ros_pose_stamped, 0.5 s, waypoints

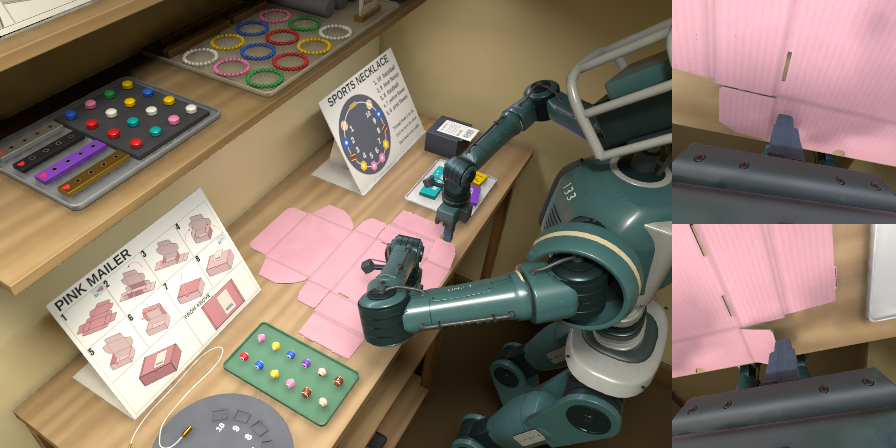R 389 -135 49, -1 3 -100, -1 -100 -3, 0. L 385 142 15, 0 1 -100, 1 -100 -1, 0. Base. Camera 30 980 1098, 40 -63 -66, -84 -54 0
right_pose: {position: {x: 0.3886, y: -0.1347, z: 0.0485}, orientation: {x: -1.000, y: 0.004, z: 0.004, w: 0.014}}
right_gripper: {position: 0.0000}
left_pose: {position: {x: 0.3852, y: 0.1416, z: 0.0148}, orientation: {x: -1.000, y: -0.003, z: 0.000, w: 0.005}}
left_gripper: {position: 0.0000}
base: {forward: 0.0000, left: 0.0000, turn_left: 0.000}

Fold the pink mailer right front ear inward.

right_pose: {position: {x: 0.3899, y: -0.0606, z: 0.0530}, orientation: {x: -0.998, y: 0.003, z: 0.005, w: 0.069}}
left_pose: {position: {x: 0.3851, y: 0.1412, z: 0.0058}, orientation: {x: -1.000, y: -0.003, z: 0.001, w: 0.002}}
base: {forward: 0.0000, left: 0.0001, turn_left: 0.000}
